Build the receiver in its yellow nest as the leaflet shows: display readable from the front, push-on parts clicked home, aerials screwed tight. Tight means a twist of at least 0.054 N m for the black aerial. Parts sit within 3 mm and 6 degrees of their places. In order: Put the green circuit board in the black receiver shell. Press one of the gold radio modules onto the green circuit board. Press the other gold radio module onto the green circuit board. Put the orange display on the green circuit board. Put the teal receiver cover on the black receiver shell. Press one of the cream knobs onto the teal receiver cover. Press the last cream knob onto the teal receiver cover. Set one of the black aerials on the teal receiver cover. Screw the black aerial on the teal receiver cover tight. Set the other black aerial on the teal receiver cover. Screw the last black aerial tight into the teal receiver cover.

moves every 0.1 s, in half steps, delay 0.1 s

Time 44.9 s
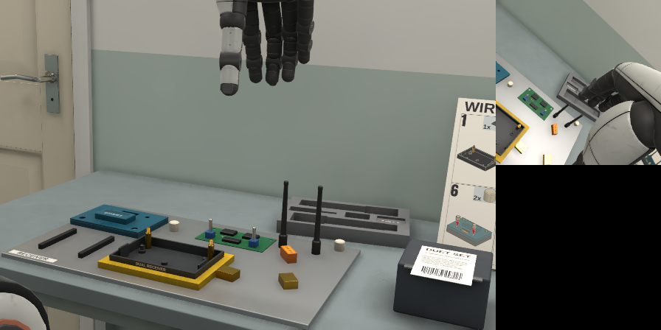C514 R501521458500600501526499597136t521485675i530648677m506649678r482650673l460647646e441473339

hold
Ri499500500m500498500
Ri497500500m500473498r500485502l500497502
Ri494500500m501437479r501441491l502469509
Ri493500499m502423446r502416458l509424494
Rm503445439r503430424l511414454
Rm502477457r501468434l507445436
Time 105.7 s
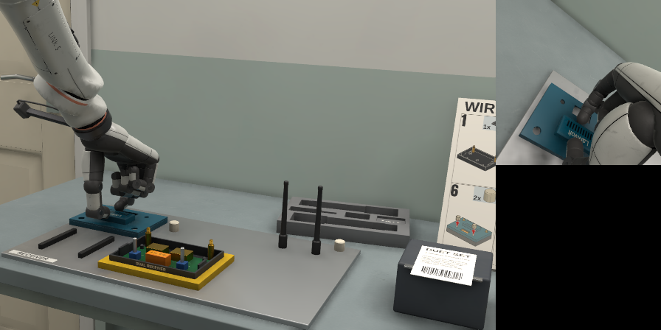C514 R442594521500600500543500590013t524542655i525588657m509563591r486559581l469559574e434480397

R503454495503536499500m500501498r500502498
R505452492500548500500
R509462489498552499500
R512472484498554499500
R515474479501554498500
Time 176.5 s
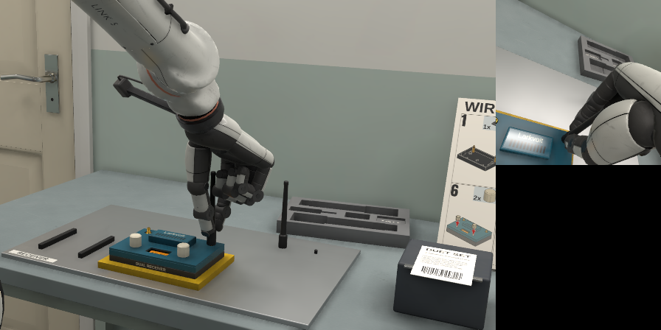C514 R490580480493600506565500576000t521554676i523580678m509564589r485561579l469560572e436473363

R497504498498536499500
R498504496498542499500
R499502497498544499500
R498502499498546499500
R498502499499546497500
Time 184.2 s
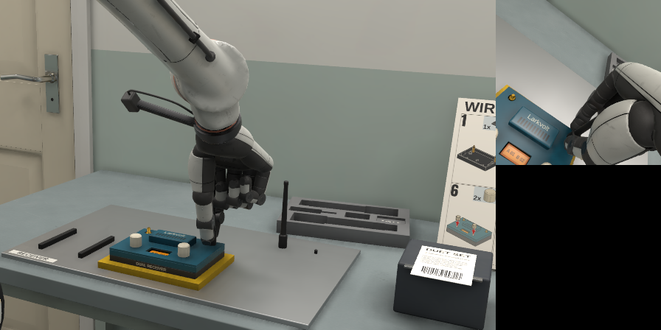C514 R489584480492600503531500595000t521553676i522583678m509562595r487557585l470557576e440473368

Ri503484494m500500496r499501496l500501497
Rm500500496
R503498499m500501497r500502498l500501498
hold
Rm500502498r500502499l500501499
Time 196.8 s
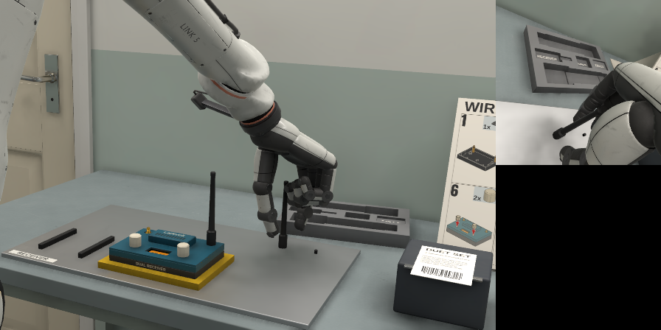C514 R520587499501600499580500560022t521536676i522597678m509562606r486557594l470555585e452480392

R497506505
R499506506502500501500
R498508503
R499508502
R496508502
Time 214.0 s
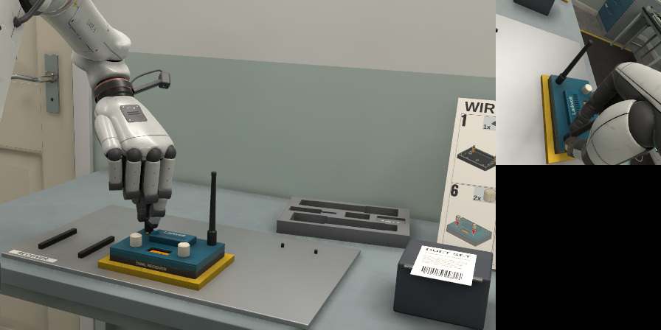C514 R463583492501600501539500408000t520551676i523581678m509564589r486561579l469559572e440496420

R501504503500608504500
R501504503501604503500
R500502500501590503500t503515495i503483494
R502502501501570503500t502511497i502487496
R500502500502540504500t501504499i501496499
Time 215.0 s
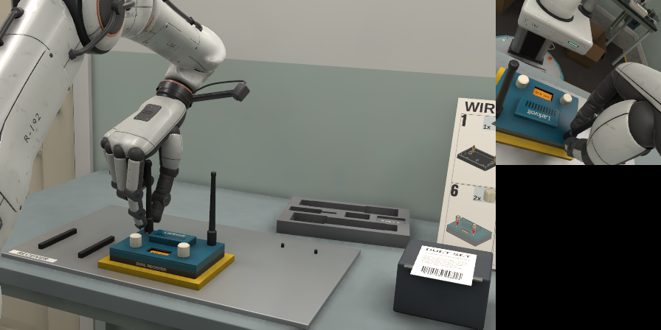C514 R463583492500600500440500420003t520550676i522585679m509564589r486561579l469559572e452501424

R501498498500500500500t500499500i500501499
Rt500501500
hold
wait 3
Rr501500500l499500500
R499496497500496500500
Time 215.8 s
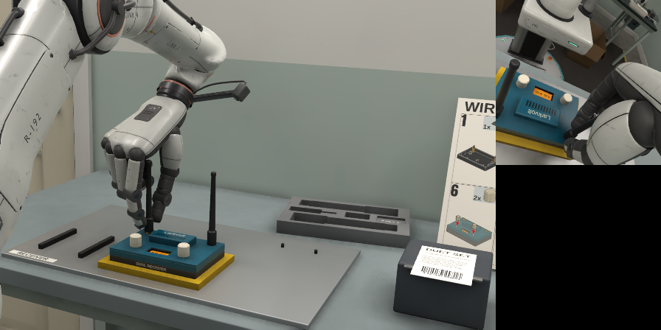C514 R463583492500600500441500420004t520550676i522586678m509564589r486561579l469559572e452501424

R498488499497472493500
R497482498494444487500r499500500l501500500
R495484497496418488500
R498490496498400492500t500499500m500500503r499499502l501498503
R500494493499390494500m500499507r500496505
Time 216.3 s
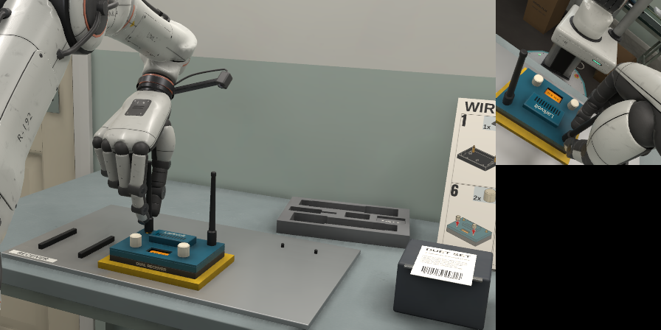C514 R463580492506600500484501401004t520550676i522586678m509564590r486561579l468559572e443499424

R501496491498388496500t501498500m500499505r500497508l501497508
R503496492498388496500i500499500m499499509r500499505l501499505
R503498495499388497500m499501506r500499503l502497505
R503498495498392499500m500501506r500500503l501498504
R505496496498394499500m500500503
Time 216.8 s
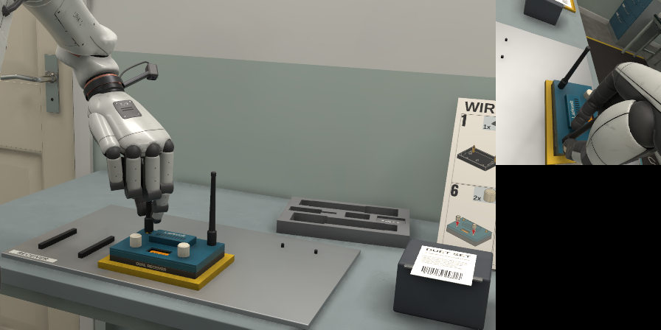C514 R463580492505600507578501437005t521548676i522586678m509563600r486557588l470555580e434483403

R505496496501396498500m500500503r500500503
R503498495503400499500r500500503l500501502
R503498495502402501500m500500502r500500503
R505498496500402500500m500499502r500500503
R502498497502414501500
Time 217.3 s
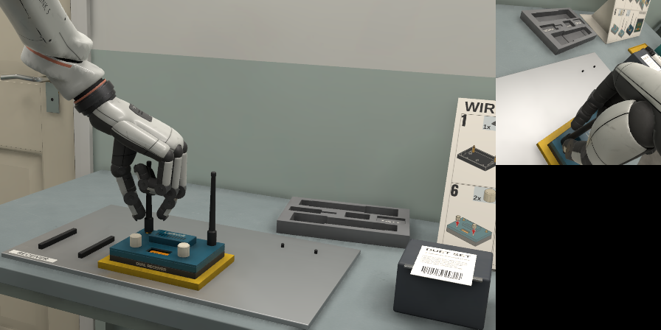C514 R463580492497600507596501528005t521547676i522586678m509563604r486557593l470555584e435474376

R502498497502432501500
R501498498502448501500
R501498498503452502500
R501500498503454502500
R503498499502458501500
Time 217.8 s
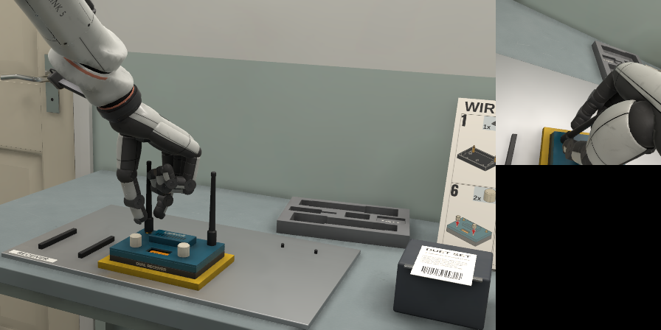C514 R463580491494600504564501577005t521547676i522586678m509562605r486557594l470555584e436473367

R503498499502464501500
R503498499502466501500
R501498498502466501500
R500498500501466503500
R502498501501468503500
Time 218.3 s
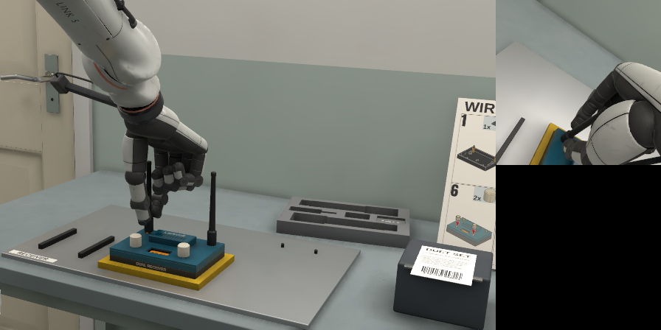C514 R464580491493600502535500594005t521547676i522586678m509562605r486557594l470555584e437473367

R502500501501468503500
R500498500501464503500
R500498500501460503500
R500498500501458503500
R500498500501452503500
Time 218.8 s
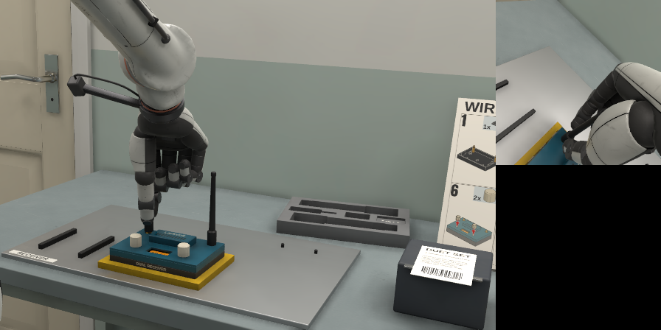C514 R464580492493600499501501600005t521547676i522586678m509562605r486557594l470555584e440473372

R500498500501444503500
R501498503501434503500
R501498503501428503500
R502500501500420504500
R500500500498410503500
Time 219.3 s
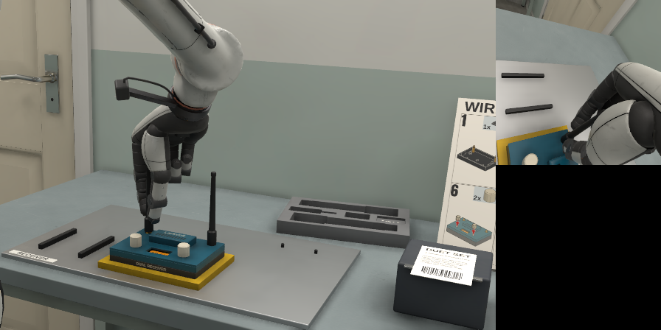C514 R464580492494600496444500583005t521547676i522586678m509562605r486557594l470555584e449477387

R500500500496402502500
R497498501496398502500
R498498499496402502500t500502500i500497500
R498498499496414502500t500504500i500495500
R498500499494434501500
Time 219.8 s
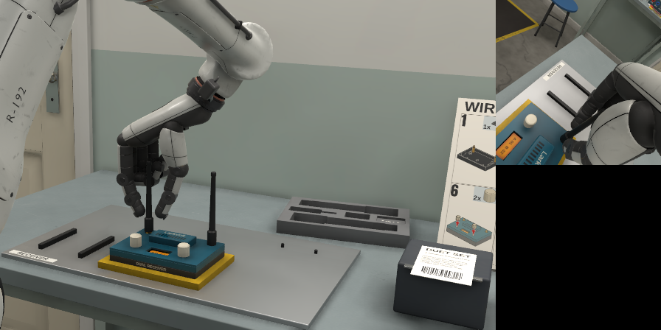C514 R463580493500600494400500506003t521548676i522584678m509562605r486557594l470555584e457490410

R498500499493464500500t500503500
R499500497t500503501i500500499
Ri500501500
Rt500504500
R501498498500500500500t500506499
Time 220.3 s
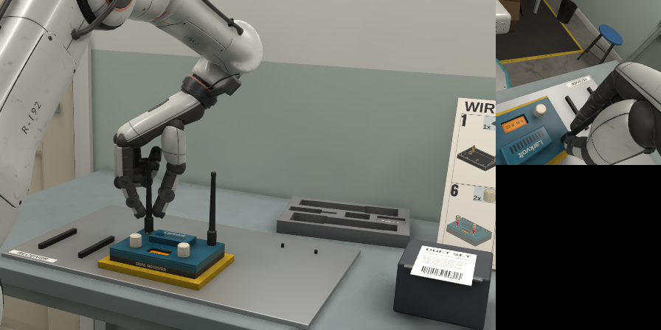C514 R463580493501600492402500483000t521553677i522583678m509562606r486557594l470555584e457494415

Ri500496499
R499500497t501510497i502490497m500500496r499501497l501501498
R498500496t502516494i503484494m500499495r500500496l501501496
Rt502518493i503483494r500500496
Rm500500495r500500496l501501496
R499498497500518500500m500500495r500500496l501501497
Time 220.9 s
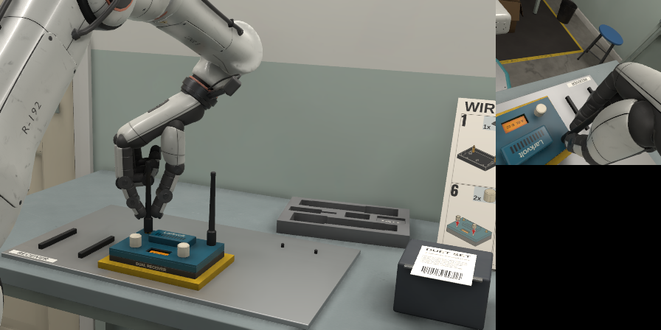C514 R463580492501600492402500482000t521556676i523581678m509561601r486557590l470556580e457494415

R502498497500544500500r500500496l501501497
R502498497501570498500m500500496r500501496l500501497
R502500497501592498500m500500496r499501496l500501497
R501500494503604499500
R501500494504604500500m500500496r499501496l500501497
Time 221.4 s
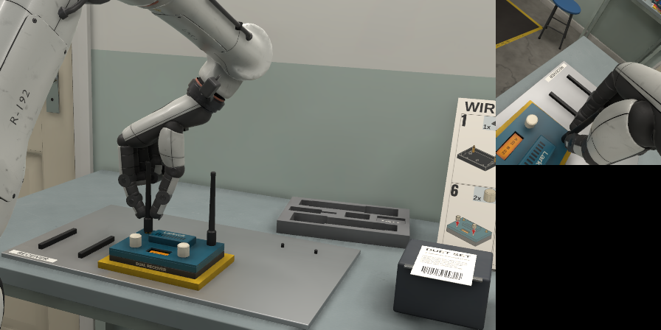C514 R463580492497599490409501541000t521555676i523581678m509562594r486558584l470558575e454483398

R500500496504596498500
R500500496504588498500t504518494i502485495m500501497r500502497l500501498
R499500494504580498500
R499502494504574498500t505518494m500502498r500502499
R499502497502564497500
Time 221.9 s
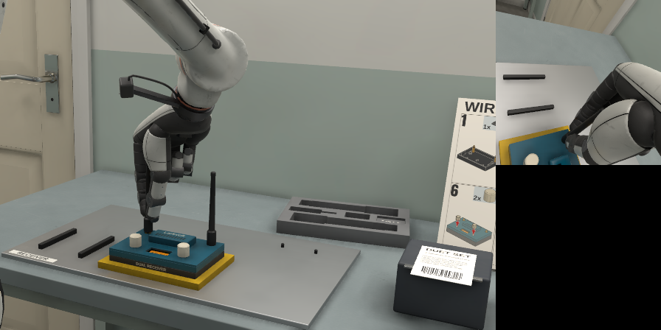C514 R464580492491599496470501595000t519555676i523580678m509563590r486560580l469559572e443474377

R499502497500554496500
R499502497500548496500
R499502497500542496500
R500502496499538497500
R499504497501534498500
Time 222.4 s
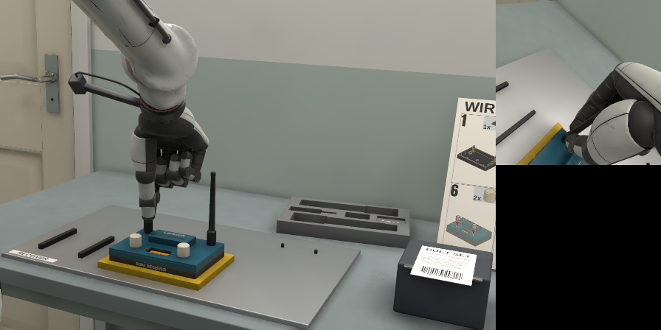C514 R463580491491600501517501599000t520555676i523580678m509564589r486561580l469559572e438473368

R501504498499532497500
R502502497499532497500
R501502498499534497500
R501502498499534497500
R501502498499534497500
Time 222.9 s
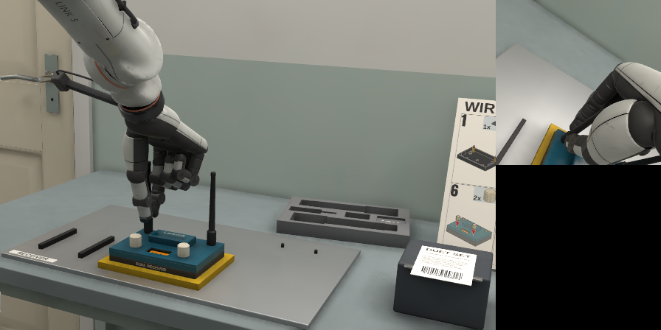C514 R463580491492600504546500589000t520555676i523580678m509564589r486561580l469559572e436473365

R501502498499538497500
R503502499499544497500
R503502499499548497500
R503500499499548497500t505518494i502486495
R501500498499554497500
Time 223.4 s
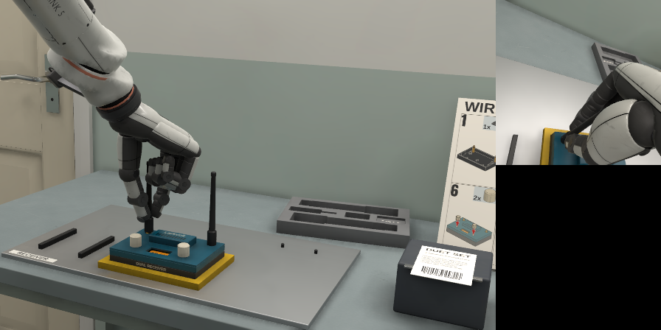C514 R463580491494600507577500564000t521555676i523580678m509564589r486561580l469559572e436473369

R501500498498574499500
R501500498498590499500
R500500500499598497500
R499500502498600499500
R499500502498602499500
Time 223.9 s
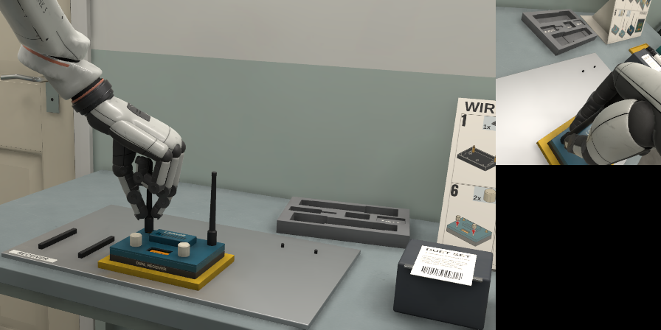C514 R462580491500600510600500492000t521554677i523580678m509564589r486561580l469559572e434477390

R501500503497604501500
R501500503497608501500
R501502503497610501500
R501502503499610502500
R501502503499612502500t506519494
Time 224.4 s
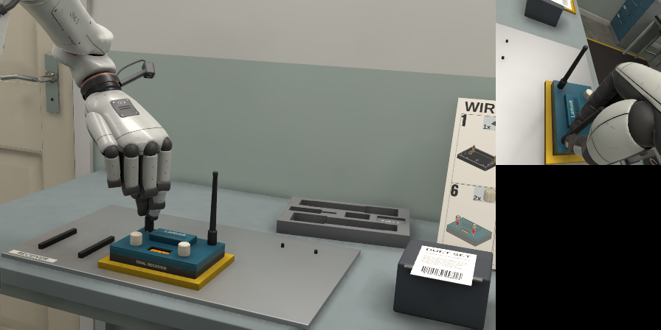C514 R462580492508600504547500412000t520555676i523580678m509564589r486561580l469559572e437493417

R502502501499612502500
R503502502502612501500
R504500500502598501500
R504498500501580503500t506517495i502487496
R503498499501550503500t503508498i501494498
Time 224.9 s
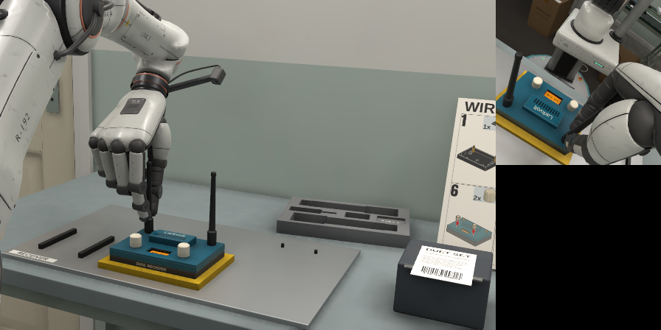C514 R462580492509600496453500412000t521555677i523580678m509564589r486561580l469559572e449503426

Rt500499500i500500499
R502498497i500501500
Rt500498500i500501500
R501498498502500501500t501498500i500502500
Rt501496500i500503500
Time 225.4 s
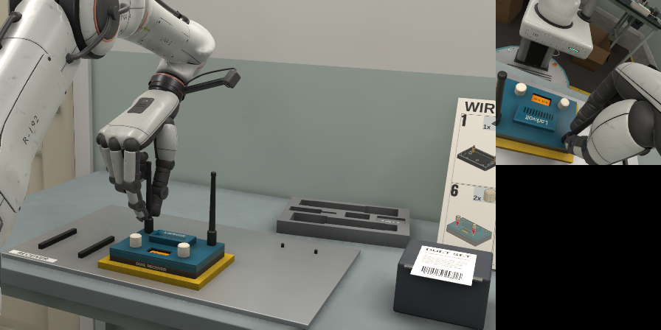C514 R463580492507600495441500419000t520553677i523583678m509564589r486561580l469559572e451502425

Ri499504500
Rt500496500i499502500m500499502r500499502l500499502
Rm500500503r500496504l500500504
Ri500499500m500498510r500498508l500499505
Rm500499506r500499506l501497508
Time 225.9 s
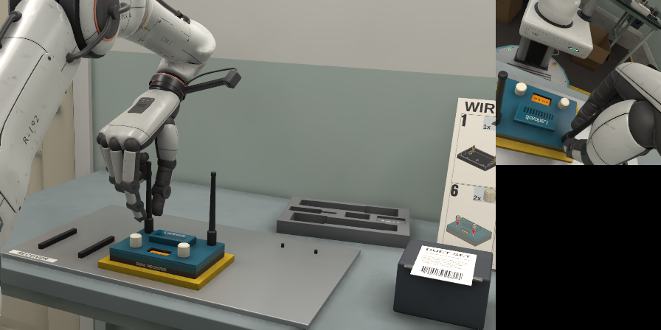C514 R463580492507600495441500420006t521548677i522586678m509563591r486558583l469559575e451502425

Ri500499500m499499510r500500504
Rm499500508r500500503l501499503
Rr500500503l501500503
R499498497500480500500r500500503
R499500494500452500500m500500502r500500503
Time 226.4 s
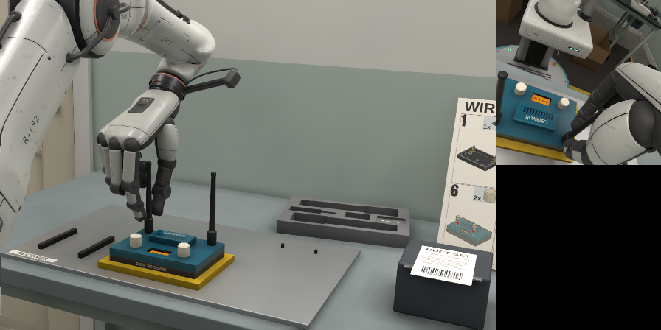C514 R463580492507600495442500418005t521548677i522585678m509562604r486558590l470556583e450502425

R498500496500426500500m500500501r500500503l500499501
R499498494500402500500
R500496493498390499500
R500496493499390497500
R501498494499388497500
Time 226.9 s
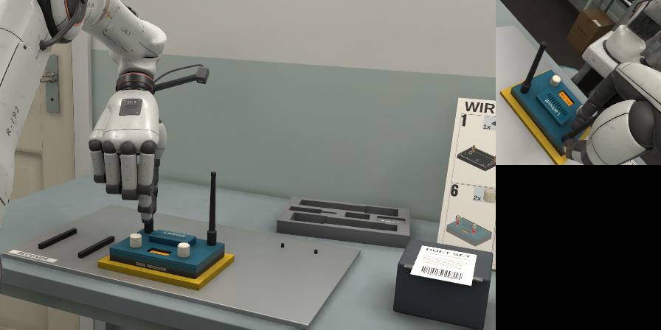C514 R462580492507600502520501402005t521548677i522585678m509562605r486557594l469555585e438494419

R504496493499388497500
R504496493498392499500
R503496495498392499500
R505498496501394498500
R504498498503398499500
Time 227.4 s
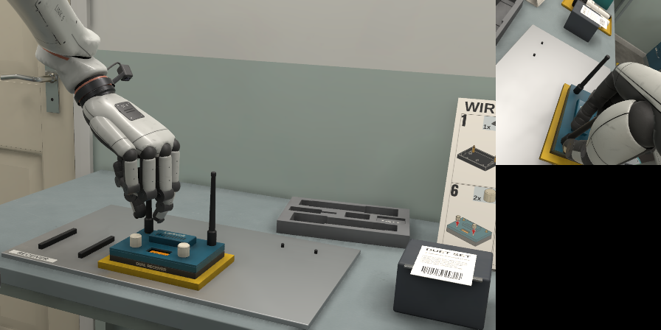C514 R463581491502600507594500467005t521548677i522585678m509562605r486557594l469555585e434479393

R502498497502400501500
R502496497500402500500
R504496498502408501500
R502498497503426502500
R502498497503444502500
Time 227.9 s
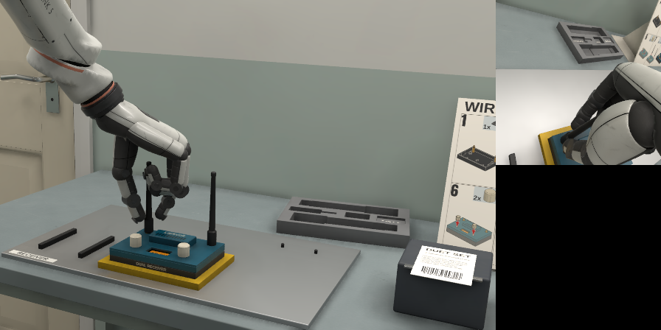C514 R463581491495600505585501553005t521548677i522585678m509562605r486558594l469555585e436473371

R501498498502452501500
R503498499502454501500
R503498499502456501500
R503496499503462502500
R500496500503466502500
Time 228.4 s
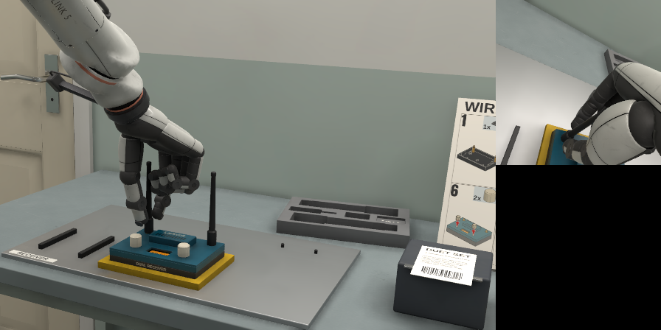C514 R463581491493600503553501585005t521548677i522585678m509562605r486558594l469555585e436473366

R500498500502466501500
R502498501502466501500
R502498501501468503500
R502498501501468503500
R500498500501466503500
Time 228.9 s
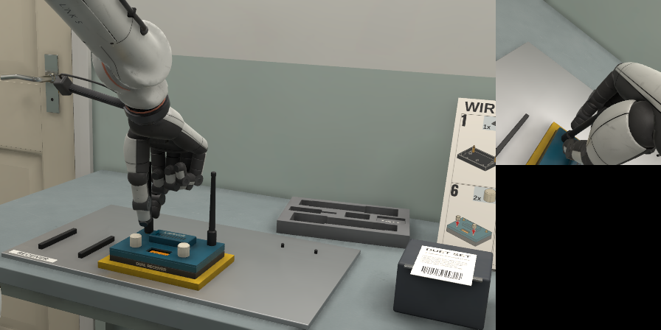C514 R464580491493600501524501597005t521548677i522585678m509562605r486558594l469555585e438473368

R500498500501462503500
R500498500501460503500
R502498501501454503500
R501496503502446504500
R501498503501436503500
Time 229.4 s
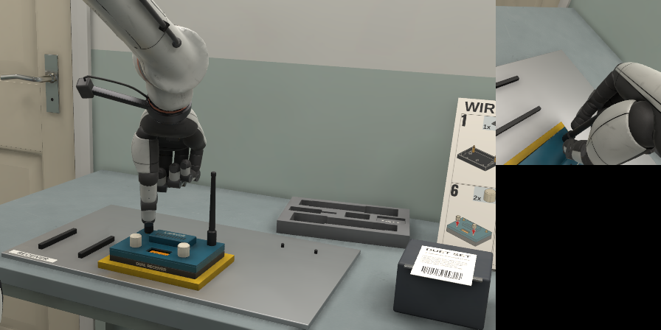C514 R464580492493600498485501599005t521548677i522585678m509562605r486558594l469555585e442474375

R501498503501428503500
R499498502500424504500
R500498500498412503500
R500500500498404503500
R499500502496398502500
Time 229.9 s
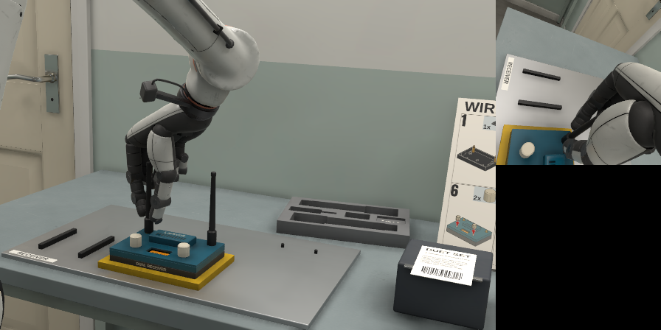C514 R463580492496600495422500562005t521548677i522585678m509562605r486558594l469555585e453481395

R498498499496398502500t501503500i500499500
R498498499496410502500t501506500i501496500
R498500499494428501500
R498500499496456500500t500505500i500495500
R498500499496484500500t500505500i500495500
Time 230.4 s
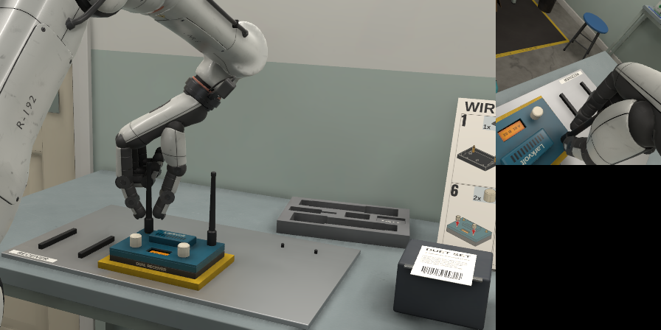C514 R463580492501600493401500486000t522553677i523582678m509562605r486558594l469555585e457493413

Rt500505498i500496498m500500499
Rt501511496i502490496m500500496r500500496l501501497
Rt502518493i503484493m500499495l501501496
R502498497500522500500m500500495r500500496
R500498496500550500500t501517494m500500495r500500496l501501496
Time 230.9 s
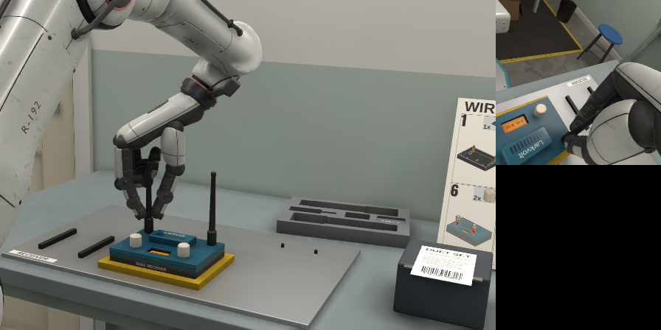C514 R463580493501600492401500485000t522554676i523580677m509562601r486558590l470556581e457493413

R500498496500576500500m500500496r500500496
R503498495501594498500t503517494i502485495m500500496r500501496l501501497
R503498495503602499500m500500496r500501496l500501497
R501500494504604498500
R501500494504596498500m500500496r499501496l500501497
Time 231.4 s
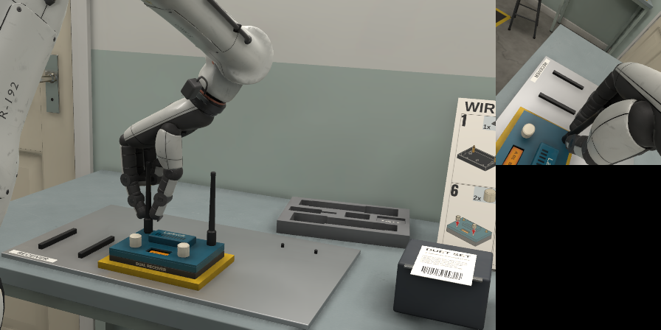C514 R463580492495599491420501560000t520555676i523580678m509562595r486558584l470558576e451480392

R499500494504586498500
R499500494504580498500t505517495m500501496r499501497l500501497
R499500494504572498500
R499502494502562497500m500501497r500502498
R499502494500552496500
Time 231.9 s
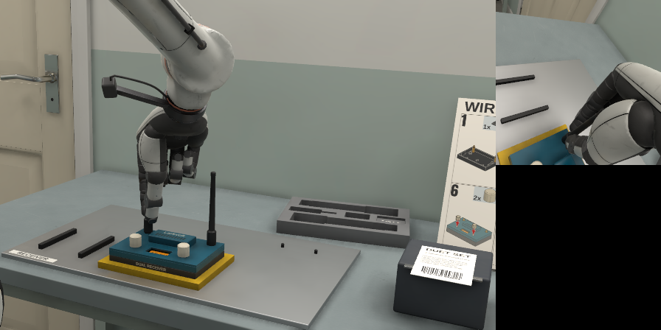C514 R464580492490600498484501599000t520555676i523580678m509563590r486559580l469559573e441474374

R499502494500544496500
R499502497501540498500
R499502497501538498500
R500502496499534497500
R499502497499532497500
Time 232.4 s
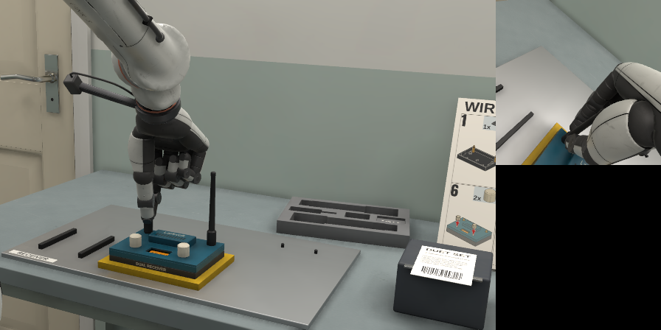C514 R463580491491600502524500597000t520555676i523580678m509564589r486561580l469559572e437473367

R499504497499532497500
R500502496499534497500
R500502496499534497500
R502502497499536497500
R501502498499540497500
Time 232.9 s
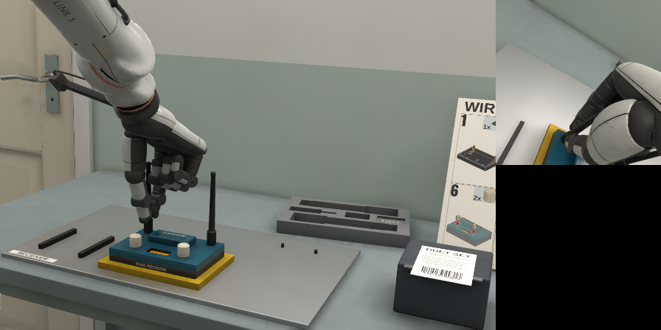C514 R463580491492600504552500585000t521555676i523580678m509564589r486561580l469559572e436473365

R501502498499544497500
R501502498501546498500
R501500498501548498500
R501500498498558499500
R501500498498576499500
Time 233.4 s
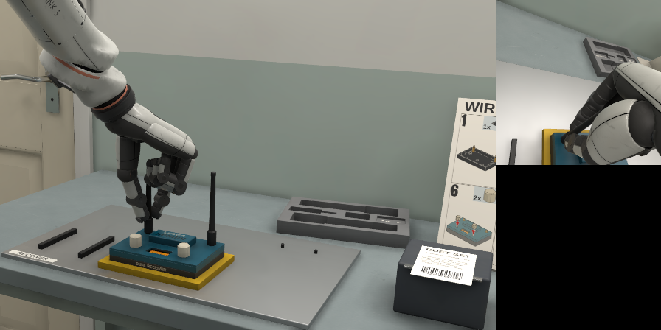C514 R463580491495600508583500555000t521555677i523580678m509564589r486561580l469559572e436473371

R500500500499590497500
R498500499499598497500
R497500501498602499500
R499500502498602499500
R499500502497604501500
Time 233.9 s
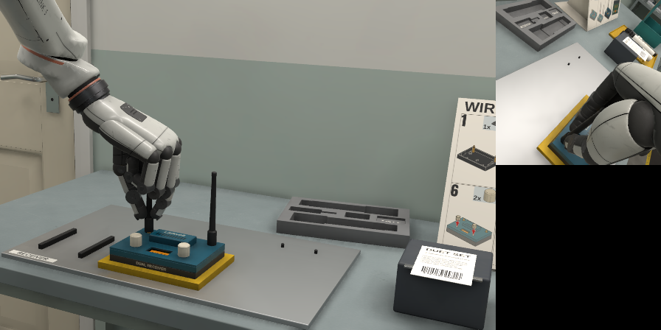C514 R462580491502600509596500471000t520554677i523579678m509564589r486561580l469559572e433480396

R499500502497608501500t505518494i502486495
R499502502499610502500
R501502503499610502500
R501500503499612502500
R501500503500610500500
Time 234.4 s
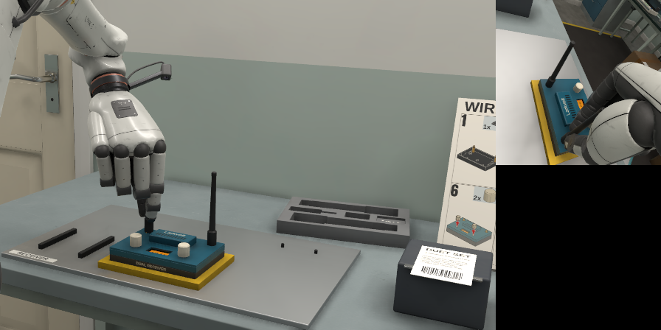C514 R462580492509600502525500403000t521554677i523580678m509564589r486561580l469559572e440497421

R503500502502608501500
R504498500501596503500
R504498500501576503500t504515495i502488496
R503498499501546503500t502506498i501495498
Rt500499500i500501500
